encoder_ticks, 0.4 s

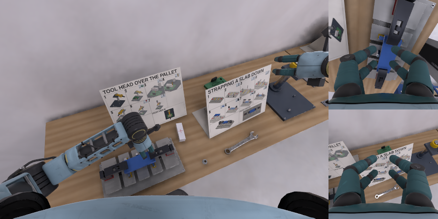R joints -28 71 41 127 66 -62 112, 498 -390 1268, 76 7 -64, 9 -100 0, 24, tips 19 -20 131, 19 20 131, -19 20 131, -19 -20 131. L joints 17 30 -56 114 32 -97 94, 328 89 951, 0 -2 -100, -82 -57 1, 29, tips 19 23 130, 19 -21 130, -19 -21 130, -19 22 130. Torso joints 901. Base. Head 0 57. Camera 123 -3 1587, 54 0 -84, 0 -100 0
1728,2854,2515,3498,2796,1343,3318,24,19,-20,131,19,20,131,-19,20,131,-19,-20,131,2246,2384,1414,3343,2408,948,3122,29,19,23,130,19,-21,130,-19,-21,130,-19,22,130,901,0,0,2048,2048,2699

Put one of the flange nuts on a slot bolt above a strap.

1727,2854,2514,3496,2795,1344,3317,24,19,-20,131,19,20,131,-19,20,131,-19,-21,131,2080,2613,1610,3403,2493,1073,3257,35,19,25,131,19,-25,131,-19,-25,131,-19,26,131,901,0,0,2048,2047,2699
